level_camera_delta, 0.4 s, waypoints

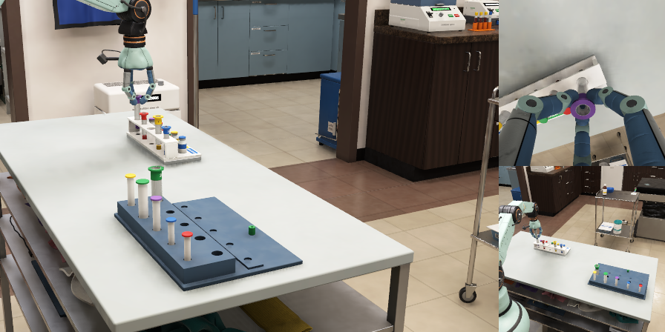R -306 421 1889, 1 100 2, 44 -2 90, 11, tips 0 -13 146, 13 7 146, -11 7 146. Base. Camera 540, 1 31 95, 100 -2 0

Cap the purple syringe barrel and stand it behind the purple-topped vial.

R500522501500500500489t500514493i483489489m517490489 B500500500
